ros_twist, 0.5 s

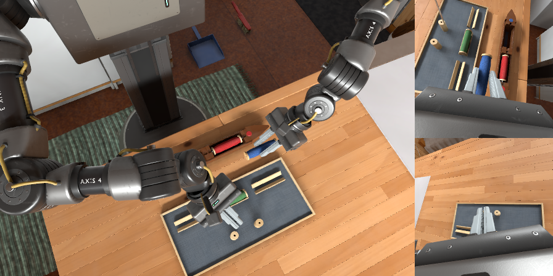R 631 37 199, 58 35 -74, 31 -93 -20, 3. L 473 202 130, 2 -62 -79, -100 -4 0, 24. Base. Camera 685 -61 935, -35 15 -93, 40 92 0

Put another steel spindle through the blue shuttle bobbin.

right_twist: {linear: {x: -0.076, y: -0.018, z: -0.021}, angular: {x: 0.67, y: 0.13, z: -0.11}}
right_gripper: {position: 0.000}
left_twist: {linear: {x: 0.000, y: 0.000, z: 0.000}, angular: {x: 0.00, y: 0.00, z: 0.00}}
left_gripper: {position: 0.000}
cmd_vel: {linear: {x: 0.000, y: 0.000}, angular: {z: 0.000}}
